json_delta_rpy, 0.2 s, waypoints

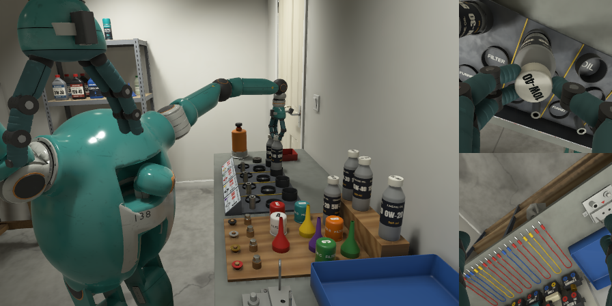R 389 -327 492, 0 0 -100, 0 100 0, 126, tips 0 -75 146, 12 74 147, -12 74 147. L 185 808 209, -4 2 -100, 80 -60 -4, 27, tips 0 22 145, 12 -21 146, -12 -22 147. Base. Camera 724 -546 572, -49 82 -29, 86 50 -4

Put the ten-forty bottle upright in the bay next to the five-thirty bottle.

{"right": {"position": {"x": -0.5, "y": -0.3, "z": 0.2}}, "left": {"position": {"x": -0.7, "y": -0.7, "z": -19.0}, "rotation": {"roll": 0.0, "pitch": -0.1, "yaw": 0.0}, "grip": 0.09, "thumb": {"thumb_x": 0.0, "thumb_y": -15.9, "thumb_z": -6.3}, "index": {"index_x": 0.0, "index_y": 11.3, "index_z": -3.5}, "middle": {"middle_x": 0.0, "middle_y": 12.5, "middle_z": -4.5}}, "base": {"forward": -0.3, "left": 0.0, "turn_left": 0.0}}
